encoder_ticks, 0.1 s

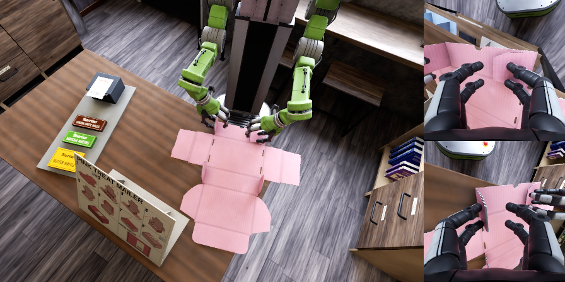R joints 3 -25 62 72 80 -137 -32, 439 -104 69, 1 45 -89, 1 89 45, 41, tips 18 -29 146, 18 28 147, -18 28 146, -18 -29 147. L joints -5 -31 73 56 66 -117 -44, 441 56 34, 0 -45 -89, 1 89 -45, 40, tips 18 29 146, 18 -27 147, -18 -27 147, -18 28 147. Torso joints 691. Base. Camera 944 -49 880, -45 -7 -89, -22 98 3
2082,1760,2749,2869,2957,487,1686,41,18,-29,146,18,28,147,-18,28,146,-18,-29,147,1996,1699,2877,2682,2794,722,1551,40,18,29,146,18,-27,147,-18,-27,147,-18,28,147,691,0,0,2048

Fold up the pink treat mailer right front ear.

2035,1767,2739,2873,2930,525,1701,39,18,-28,146,18,27,147,-18,28,147,-18,-27,147,1999,1703,2867,2679,2793,728,1540,49,17,37,148,18,-28,147,-18,-28,147,-18,33,148,691,0,0,2048
